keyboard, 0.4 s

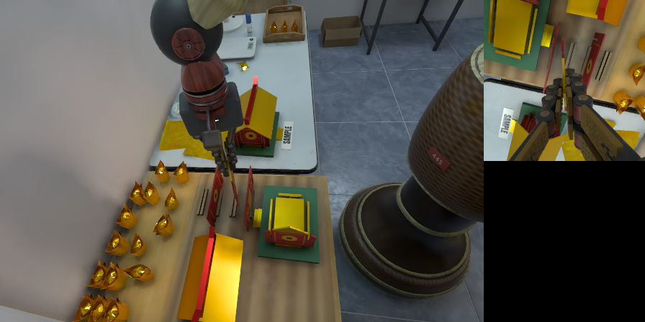R -83 404 292, -1 100 0, -99 -1 -17, 2. Base. Camera 605, -11 80 59, 99 13 0

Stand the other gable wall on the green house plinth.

> d65 r2 q31 x2
